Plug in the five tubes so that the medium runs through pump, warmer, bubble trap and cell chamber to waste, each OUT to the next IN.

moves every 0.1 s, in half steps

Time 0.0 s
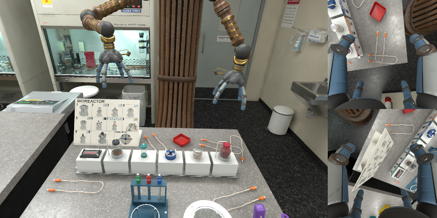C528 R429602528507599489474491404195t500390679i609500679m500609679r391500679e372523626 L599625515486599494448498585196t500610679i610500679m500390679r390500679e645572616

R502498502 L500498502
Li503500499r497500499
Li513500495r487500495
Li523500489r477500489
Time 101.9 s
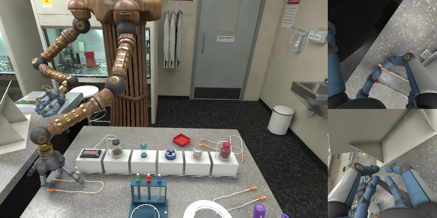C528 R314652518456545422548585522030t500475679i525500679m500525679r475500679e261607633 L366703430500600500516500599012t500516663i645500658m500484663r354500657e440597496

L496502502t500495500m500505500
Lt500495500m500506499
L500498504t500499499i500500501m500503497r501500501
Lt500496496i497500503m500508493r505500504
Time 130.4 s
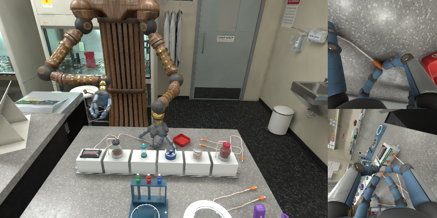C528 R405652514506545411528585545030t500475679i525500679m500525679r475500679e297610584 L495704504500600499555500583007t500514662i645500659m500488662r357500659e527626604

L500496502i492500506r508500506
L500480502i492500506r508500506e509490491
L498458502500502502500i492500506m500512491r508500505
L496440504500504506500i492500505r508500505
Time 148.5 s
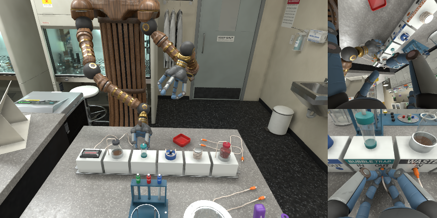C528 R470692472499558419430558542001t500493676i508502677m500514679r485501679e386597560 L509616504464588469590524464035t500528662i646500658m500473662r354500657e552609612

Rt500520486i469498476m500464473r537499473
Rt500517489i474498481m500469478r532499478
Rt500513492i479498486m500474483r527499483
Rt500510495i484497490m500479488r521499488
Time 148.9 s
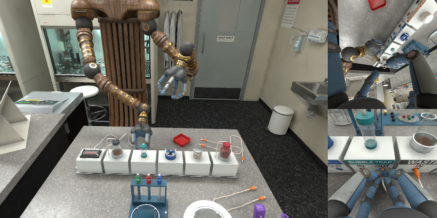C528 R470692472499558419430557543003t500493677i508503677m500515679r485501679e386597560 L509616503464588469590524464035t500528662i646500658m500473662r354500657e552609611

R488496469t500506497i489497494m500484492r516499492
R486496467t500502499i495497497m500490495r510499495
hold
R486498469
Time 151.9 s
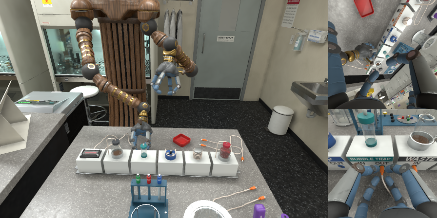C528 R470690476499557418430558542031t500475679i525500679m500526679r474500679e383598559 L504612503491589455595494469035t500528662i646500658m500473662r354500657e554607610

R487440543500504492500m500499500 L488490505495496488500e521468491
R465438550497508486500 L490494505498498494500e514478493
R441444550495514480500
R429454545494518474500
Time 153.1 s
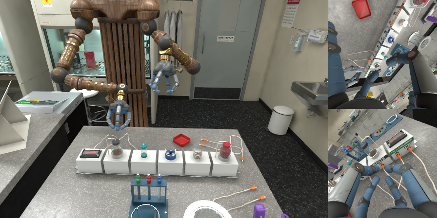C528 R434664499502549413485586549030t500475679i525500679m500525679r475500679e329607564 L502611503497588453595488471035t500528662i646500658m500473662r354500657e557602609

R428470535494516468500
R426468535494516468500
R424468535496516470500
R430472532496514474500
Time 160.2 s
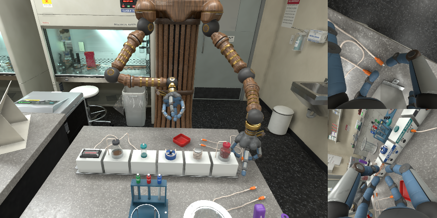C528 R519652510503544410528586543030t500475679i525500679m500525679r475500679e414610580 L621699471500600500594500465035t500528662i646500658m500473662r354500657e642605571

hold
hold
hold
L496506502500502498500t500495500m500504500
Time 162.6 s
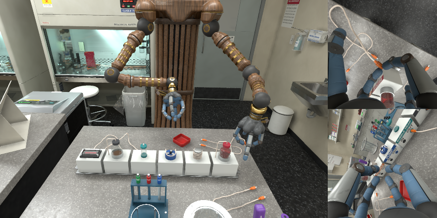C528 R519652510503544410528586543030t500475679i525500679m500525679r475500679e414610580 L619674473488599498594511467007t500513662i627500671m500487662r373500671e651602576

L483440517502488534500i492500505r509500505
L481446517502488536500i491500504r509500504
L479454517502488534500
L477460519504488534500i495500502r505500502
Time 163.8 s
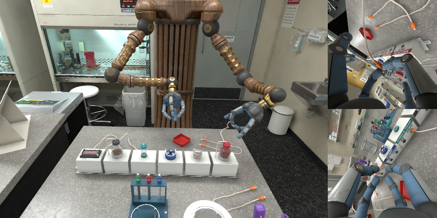C528 R519652510503544410528586543030t500475679i525500679m500525679r475500679e414610580 L601651485425566494566574493007t500513662i616500677m500487662r385500677e649617593

L468486526508492536500
L466490526508494536500
L464492528508494534500
L462494528510494533500e471528522
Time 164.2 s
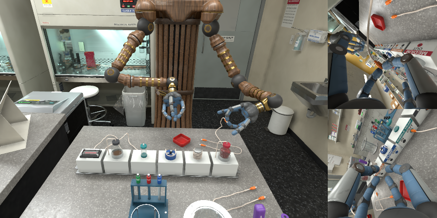C528 R519652510503544410528586543030t500475679i525500679m500525679r475500679e414610580 L593648490411545492545589501007t500513662i616500677m500487662r385500677e643625599

L460496529510496533500e471526520
L460498531510496533500e465528520
L458498533510498533500
L456500533510498533500
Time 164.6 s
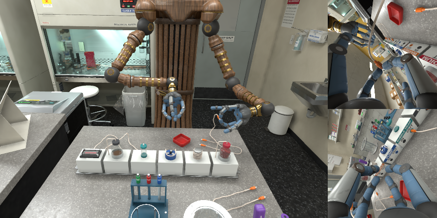C528 R519652510503544410528586543030t500475679i525500679m500525679r475500679e414610580 L583647497402518492518598511007t500513662i616500677m500487662r385500677e635632606

L452502533510498533500
L452502535510500531500
L454502533508500526500
L458502531505500522500
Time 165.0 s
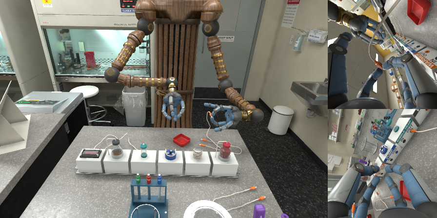C528 R519652510503544410528586543030t500475679i525500679m500525679r475500679e414610580 L573647504400497491496598518007t500513662i616500677m500487662r385500677e624639612

L466502526505502518500
R500498502 L473500522503502512500
R514494505500496496500 L485500513
R531492510500492492500 L494500504500500502500
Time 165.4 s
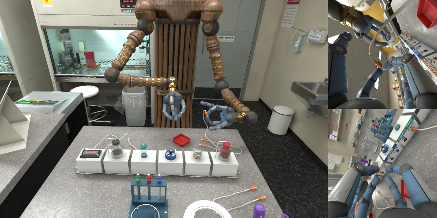C528 R521651510505544410529585543030t500475679i525500679m500525679r475500679e414610579 L568647508401490492489597519007t500513662i616500677m500487662r385500677e618642615

R541488513497488488500
R549486515497484484500 L500498502
R551486517497480480500
R551486517499476478500
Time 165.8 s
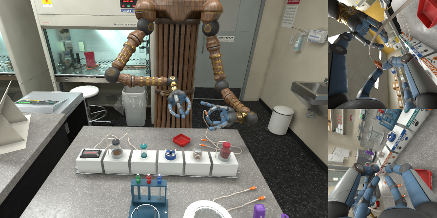C528 R533648513523540411534582546030t500475679i525500679m500525679r475500679e414610579 L568647507401490492488597520007t500513662i616500677m500487662r385500677e618642615

R549486515499474476500
R547486513499476476500
R547486515499476478500
R549486515501474478500
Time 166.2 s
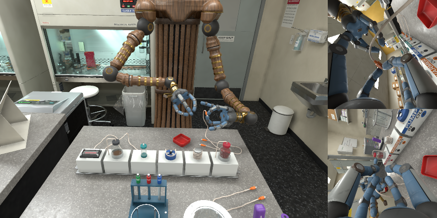C528 R545645516545534417539576552030t500475679i525500679m500525679r475500679e411608579 L568647507401490492488597520007t500513662i616500677m500487662r385500677e618642615

R549486513501476480500 Lt500491493m500511492
R547486513501480482500
R543488513501484486500
R539490510499488490500
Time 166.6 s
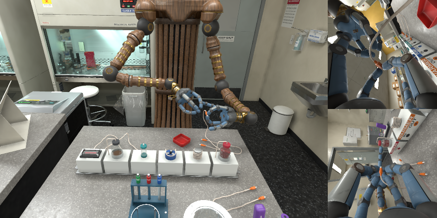C528 R556643519559529425540571558030t500475679i525500679m500525679r475500679e412608579 L568647507401490492488597519007t500513662i616500677m500487662r385500677e618642615

R536498498
R533506488
R531508482500498500500
R527508484
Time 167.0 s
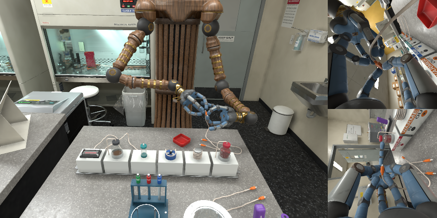C528 R564644516561528426539570559030t500475679i525500679m500525679r475500679e417609576 L568647507401490492488597520007t500513662i616500677m500487662r385500677e618642615

R519506489
R514504495
R506500498
hold
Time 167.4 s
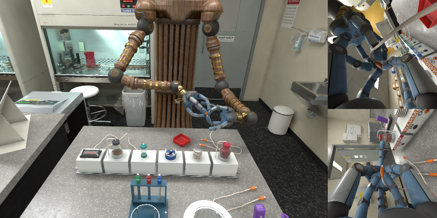C528 R567645514561528426539570559030t500475679i525500679m500525679r475500679e421610574 L568647507401490492488597519007t500513662i616500677m500487662r385500677e618642615

hold
hold
hold
hold
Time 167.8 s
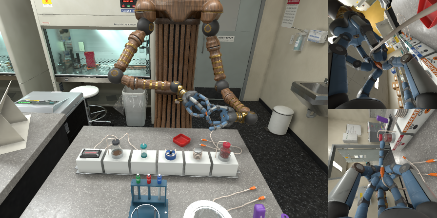C528 R567645514561528426539570559030t500475679i525500679m500525679r475500679e421610574 L568647507401490492488597519007t500513662i616500677m500487662r385500677e618642615

R500500504
hold
R500498502
hold
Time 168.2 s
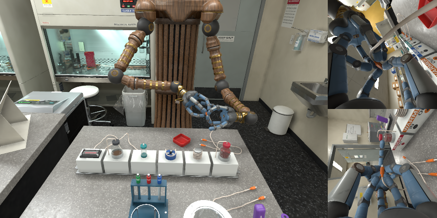C528 R567645514561528426539570559030t500475679i525500679m500525679r475500679e421610574 L568647507401490492488597519007t500513662i616500677m500487662r385500677e618642615

hold
hold
hold
R498500502501500492500t500505500i495500500m500495500r505500500
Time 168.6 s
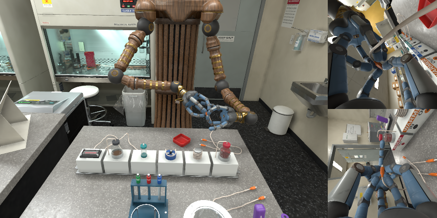C528 R567645514561528426539570559030t500475679i525500679m500525679r475500679e421610574 L568647507401490492488597520007t500513662i616500677m500487662r385500677e618642615

R498500500505500484500
R498500500505500484500t500505500i495500500m500494500r505500500
R498500500501500490500t500505500i495500500m500494500r506500500
Rt500505500i495500500m500494500r506500500
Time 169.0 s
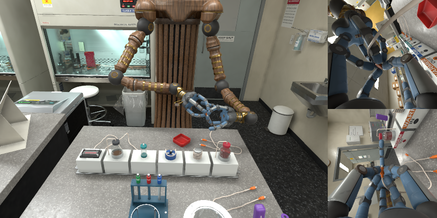C528 R567645514564524427546564561016t500482679i519500679m500518680r482500679e420614580 L568647507401490492488597519007t500513662i616500677m500487662r385500677e618642615

R498498502500500498500t500505500i494500500m500494500r506500500
Rt500505500i494500500m500494500r506500500
Rt500501499i494500499m500493499r506500499
Rt500503498m500494497r505500497
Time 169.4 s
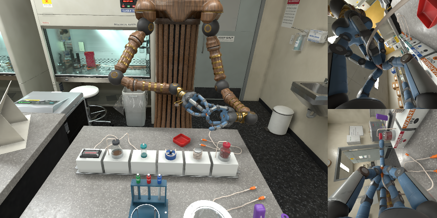C528 R567645514564523427547564561010t500485680i515500680m500514681r485500680e420615580 L568647507401490492488597520007t500513662i616500677m500487662r385500677e618642615

Rt500508496i489500494m500488493r511500494
Rt500512495i484500491m500483490r516500491
Rt500512494i483500490m500482490r518500490
hold
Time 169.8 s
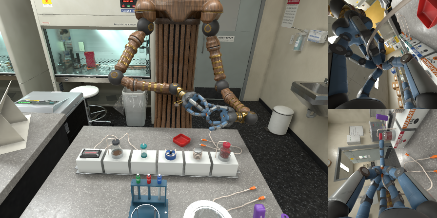C528 R567645514564523427547564561007t500487679i514500680m501513680r487500679e420615580 L568647507401490492488597520007t500513662i616500677m500487662r385500677e618642615

Rt500512493i482500489m499481489r518500489 Lt500494495m500509494
Rt500513493i481500488m499480488r519500488 Lt500498499m500503499
Lt500501500m500499500
Ri481500488 Lt500502500m500498500
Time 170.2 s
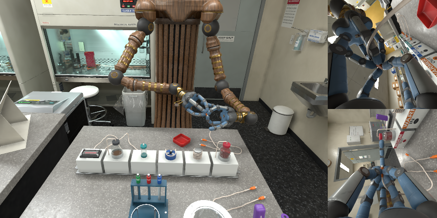C528 R567645514564523427547564561006t500487679i513500679m501513680r487500679e420615580 L568647507401490492488597520008t500513662i616500677m500486662r385500677e618642615

Lt500503500m500497500
Lt500503500m500497500
Lt500507500i509500496m500493500r491500496
Lt500511500i519500490m500489500r484500491
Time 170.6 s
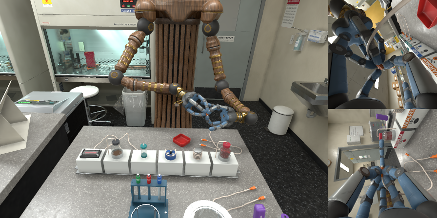C528 R567645514564523427547564561006t500487679i513500679m501513680r487500679e420615580 L568647507401490492488597520018t500519662i621500675m500481662r380500675e618642615

Lt500509501i520500488r483500491
Lt500506501i516500489r484500490
Li513500490m500497501r487500491
Li509500493r488500491
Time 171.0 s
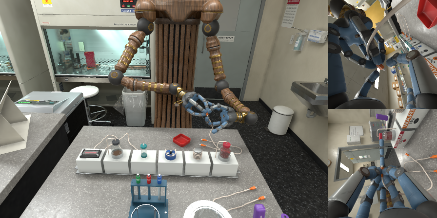C528 R567645514564523427547564561006t500487679i513500679m501513680r487500679e420615580 L568647507401490492488597520034t500527663i642500661m500473663r361500663e618642615

Li506500495
Lr495500496
L504498504
L526500504
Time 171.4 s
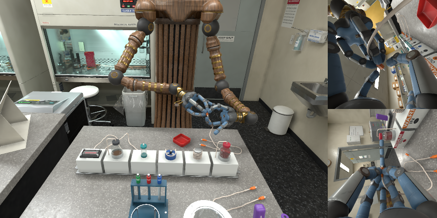C528 R567645514564523427547564561006t500487679i513500679m501513680r487500679e420615580 L569647508401490492488597520035t500527663i645500658m500473663r354500658e618642615

L552504505e532488492
L575506507500500496500
R498502500 L583508507501498490500
R492510495498502506500 L572508504501494480500
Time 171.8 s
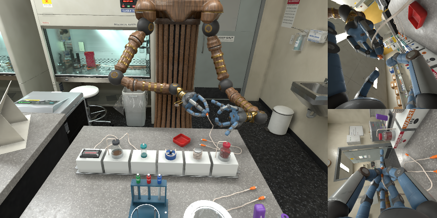C528 R567646514564524427546564561006t500487679i513500679m501513680r487500679e420615580 L586650508401495490493598520035t500527663i646500658m500473663r354500658e625640615

R485520491495502514500 L554506501500494470500
R479530485491504521500 L544504499502492466500
R475534482490504525500 L538504500502492466500
R475534484490504529500 L534506498502492466500e525492510
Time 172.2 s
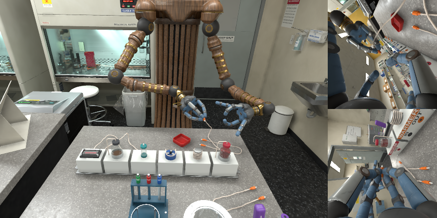C528 R563652510558528424538574556006t500487679i513500679m501513680r487500679e420612576 L595652508403517485513597521035t500527663i646500658m500473663r354500658e629639617

R477534483490506533500 L532506496502492466500
R481532485490506535500 L530506496502492466500
R481528485492504535500 L528508494502492464500
R479528485492502535500 L528508494502492464500
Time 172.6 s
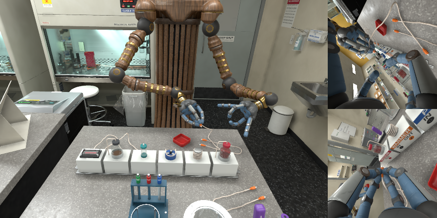C528 R558660506548535419519585549006t500487679i513500679m501513680r487500679e424607569 L603655506412542479537590525035t500527663i646500658m500473663r354500658e633638620

R481528487494502532500 L526508494500492466500
R481526487494504532500 L524508493500494466500
R481526487494502534500 L523510491502494466500
R483526487496502536500 L525512490502492466500e522488497
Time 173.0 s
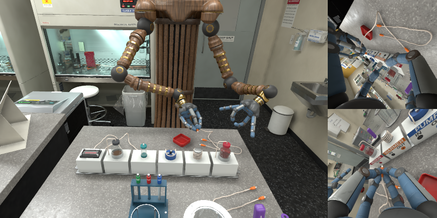C528 R553667502535542417494590543006t500487679i513500679m501513680r487500679e430602562 L610659503429566475560575529035t500527663i646500658m500473663r354500658e636636620

R483526487496502534500 L527512490502492466500
R483524487498500534500 L527514490502492466500
R483524487498500534500 L525514488502492466500
R483526485498500534500 L527512488502494470500
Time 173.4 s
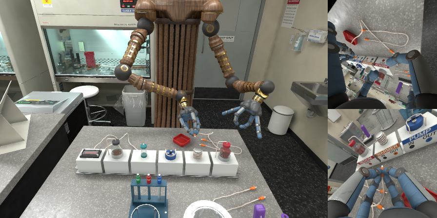C528 R550674499523548415471586541006t500487679i513500679m501513680r487500679e437597556 L618663500450582473575557534035t500527663i646500658m500473663r354500658e639635619

R483526483500500534500 L527512488502496474500
R483528481502500536500 L523514491501496480500
R483530481502498536500 L520510493501496486500
R483530477504498534500 L510504497500498492500
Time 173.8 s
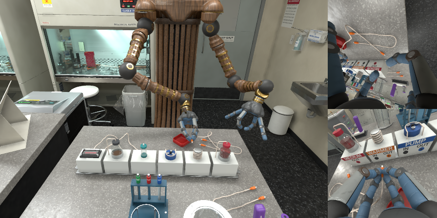C528 R546681494510553416448575541006t500487679i513500679m501513680r487500679e446593551 L623666498461588473581546536035t500527663i646500658m500473663r354500658e642633617

R482530473504498534500
R482532467504498532500
R484534463506498528500 L498498504
R487532459505498518500
